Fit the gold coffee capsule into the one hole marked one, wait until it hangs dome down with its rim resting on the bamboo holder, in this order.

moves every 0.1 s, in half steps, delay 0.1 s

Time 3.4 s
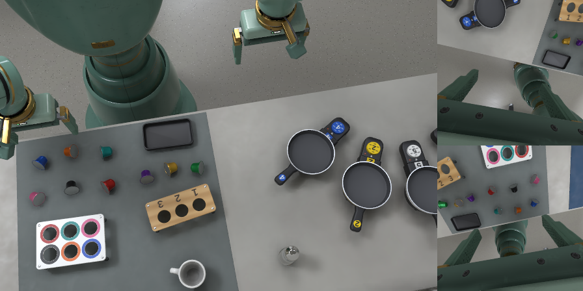C570 R410707331499600500401499484110e342649352 L523693368500600499401500483110e555667428

hold
L497500499
L495504491502504499500
L488514477505512497500
R498498501 L479526461510520497500
L468538447513528495500e477496430
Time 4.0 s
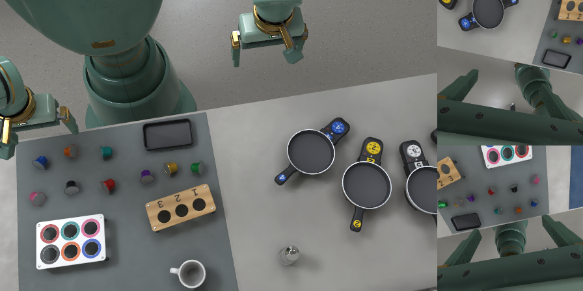C570 R410707331499600500401499484110e342649352 L522695366501600501401501487110e555667425

L456550435515536493500e468494416
L445566428516542492500e457506402
L435580427518546491500e445518393
L423594430518552491500e432524391
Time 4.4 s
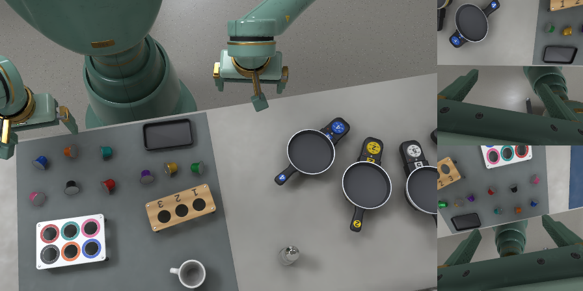C570 R410707331499600500401499484110e342649352 L513705353507599511401505512110e548666407

L411602434518556491500e420532394
L404610446517556494500e410544400
L400612458517556494500e404552413
R501500502 L400608469515556493500e403552428
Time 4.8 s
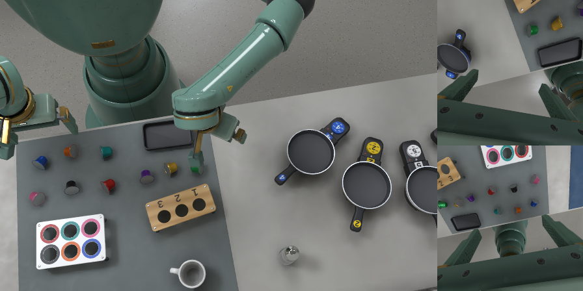C570 R410707331499600500401499484110e342649352 L493729338521595522416506554110e526675380

L404600481511554496500e408552443
L412586490511548498500e414548458
L422570495509540499500e424542471
L437556500506532499500e439534480
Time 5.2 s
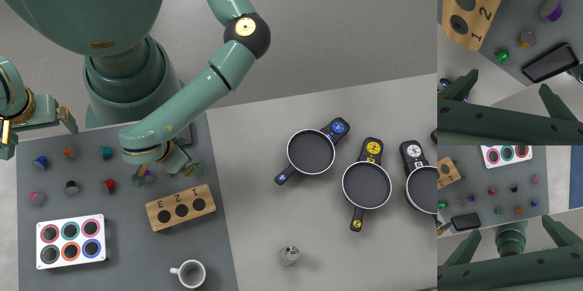C570 R410707331499600501401499484110e342649352 L476747334531592522438502579110e511683371

L456538501502524499500e461522489
L475520501500514500500
hold
hold
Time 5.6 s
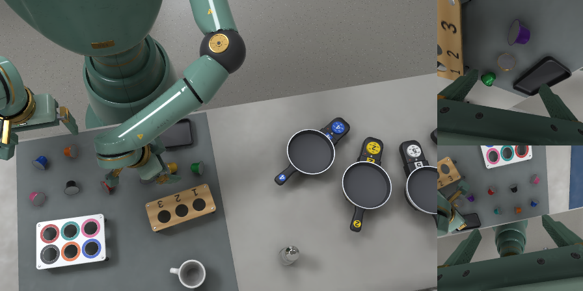C570 R410707331499600501401499484110e342649352 L466756334536591519453500588110e501688368

hold
hold
L499502498500500500460
L499506494500500500460
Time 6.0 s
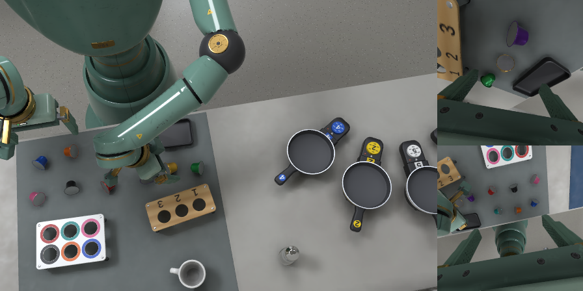C570 R410707331499600501401499484110e342649352 L466756334536591519453500588110e501689368

L497508490500500500460
L496512489500502500477
L497524488
L499534487
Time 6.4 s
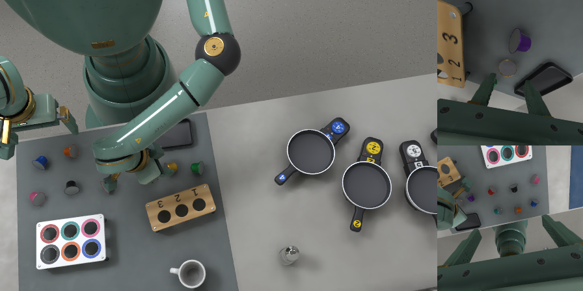C570 R410707331499600501401499484110e342649352 L465759332536591519454500589051e499690368

L501534490
L500530496498502501500
L502524499
L503516501
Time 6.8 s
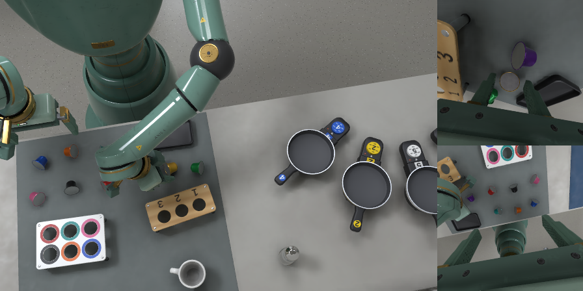C570 R410707331499600501401499484110e342649352 L465766330536591519455500589051e496696368

L501508502500500500500
L501504502
hold
hold
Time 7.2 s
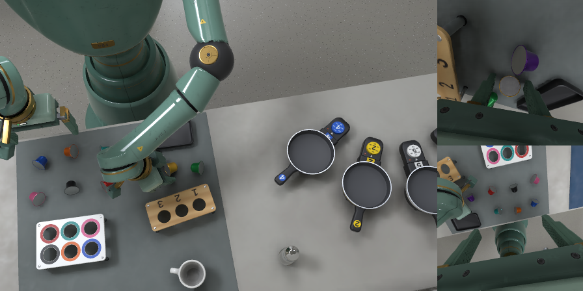C570 R410707331499600501401499484110e342649352 L466768330536591519455500589051e496697368

L501500502500500500483
hold
hold
hold
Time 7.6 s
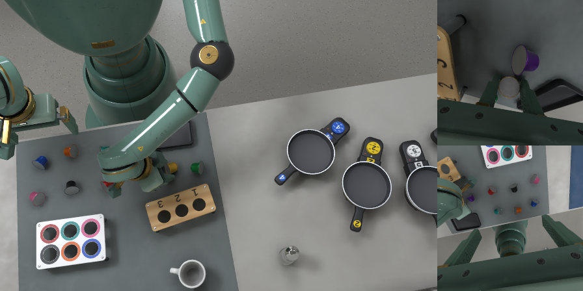C570 R410707331499600501401499484110e342649352 L466768330536591519455500589036e496697369

L498498501
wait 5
L501498502
hold
hold
hold
L500476500498500504500
L499456498496500509500
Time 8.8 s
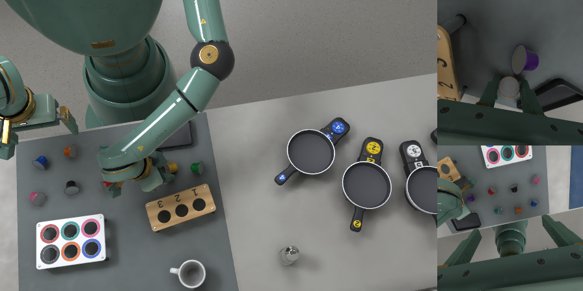C570 R410707331499600501401499484110e342649352 L466768330536591519455500589036e496697368

L502442496491500520500
L505442492487500529500
L511448487485500533500
L513458483485500533500
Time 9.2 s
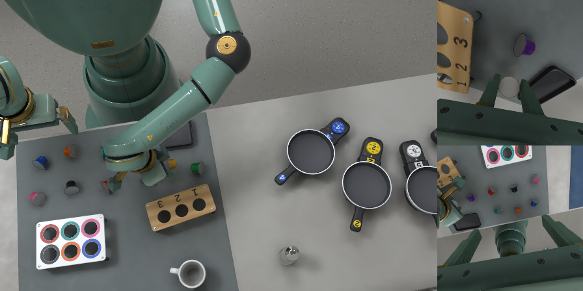C570 R410707331499600501401500484110e342649352 L466757329524596512455500589036e506692370

L517466478485500533500
L520472474485500533500
L525480471485500533500
L527486467483500534500
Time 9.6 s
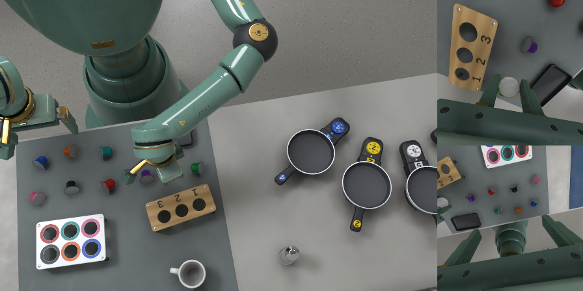C570 R410707331499600501401500484110e342649352 L470749324500600501456499590036e519692377

L529490464483498534500
L531494463483500534500
L531498463485500533500
L531502463485500533500
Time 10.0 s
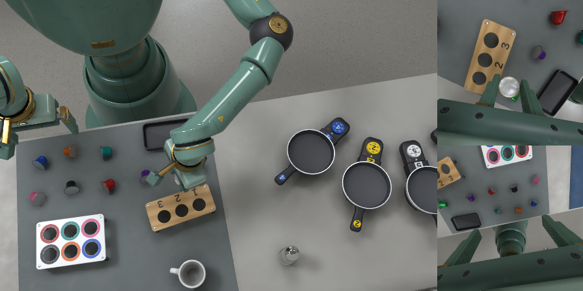C570 R410707331499600501401500484110e342649352 L475747317476597490456499590036e528697384

L529504464483500534500
L529506466483500534500
L523508472483500534500
L518510480485500533500
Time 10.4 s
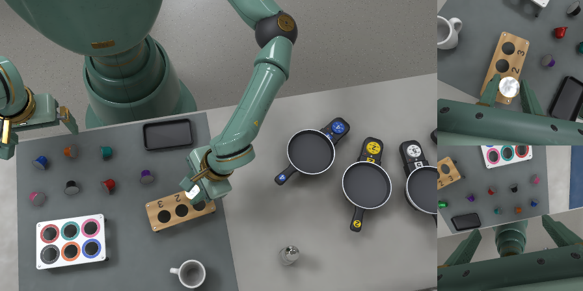C570 R410707331499600501401500484110e342649352 L482748309454586479457498590036e531703389

L511508487486498527500
L504506495488498519500
L500502500495500510500
hold
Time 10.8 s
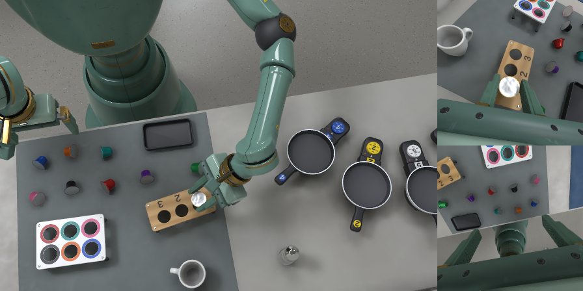C570 R410707331499600501401499484110e342649352 L485750305438573471457499590036e531710393

hold
hold
L499510498
L497520495
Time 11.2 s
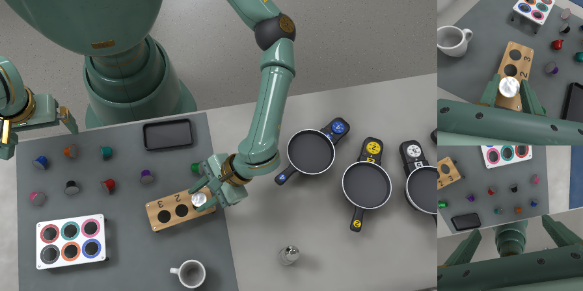C570 R410707331499600501401499484110e342649352 L485750305437572471457498590036e531710393

L495526496
L499524498499498498500
L500520500
L500516500
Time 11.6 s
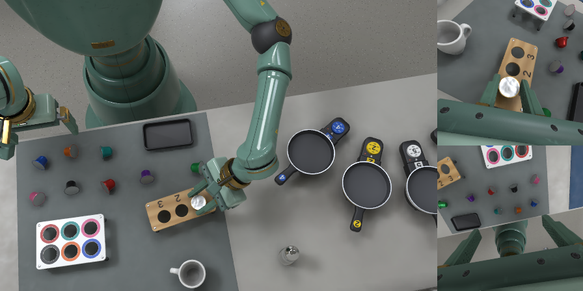C570 R410707331499600501401499484110e342649352 L484755304437572471457499590036e529713393

L498510501
hold
hold
hold
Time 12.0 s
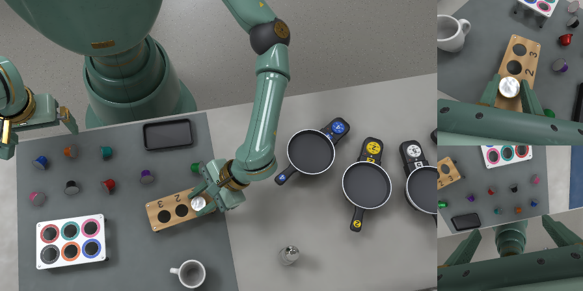C570 R410707331499600501401499484110e342649352 L484757304437572471457499590036e529713393

L500500500500500500511
hold
hold
hold
L502492503500500500509
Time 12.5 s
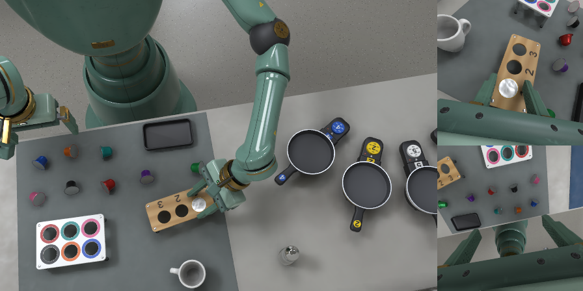C570 R410707331499600501401499484110e342649352 L484757304437572471457499590047e528713393

L507478503
L513458506500500500514
L521438511
L526432512
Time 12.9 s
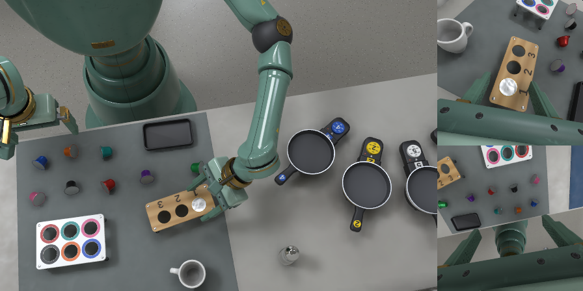C570 R410707331499600501401499484110e342649352 L485753305437572471456499590070e530711393

L524436513
L517454509
hold
L501494502
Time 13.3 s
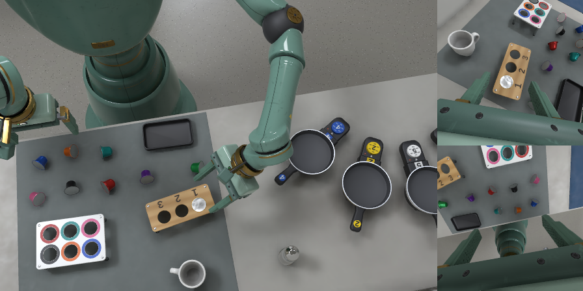C570 R410707331499600501401499484110e342649352 L490741307438572470456499590070e536706396

hold
hold
hold
L498500501
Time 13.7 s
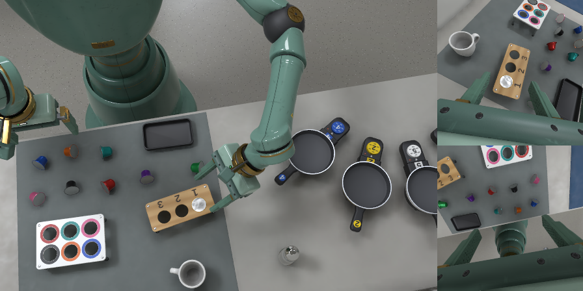C570 R410707331499600501401499484110e342649352 L491740307437572471457499590070e536706396

hold
hold
hold
hold
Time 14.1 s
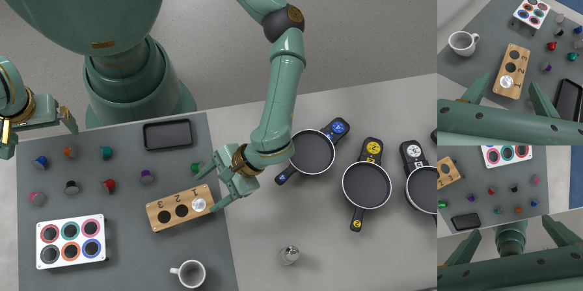C570 R410707331499600501401499484110e342649352 L490740307437572471457499590070e536706396

hold
hold
hold
hold
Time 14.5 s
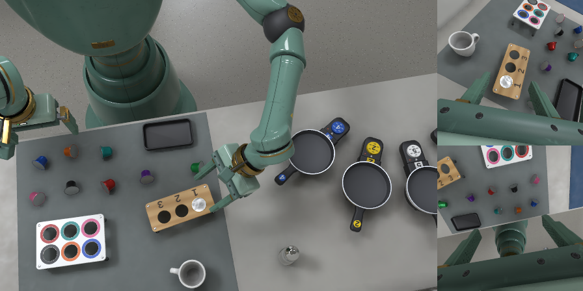C570 R410707331499600501401499484110e342649352 L490740307437572471457499590070e536706396

hold
hold
hold
hold
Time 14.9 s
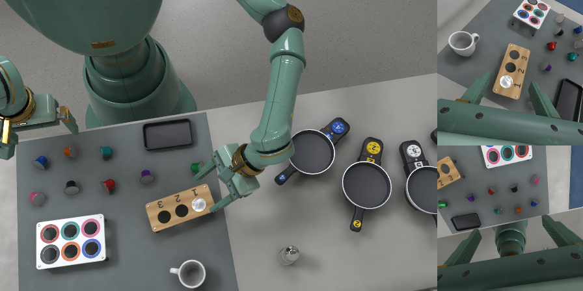C570 R410707331499600501401499484110e342649352 L490740307437572471457499590070e536706396

done
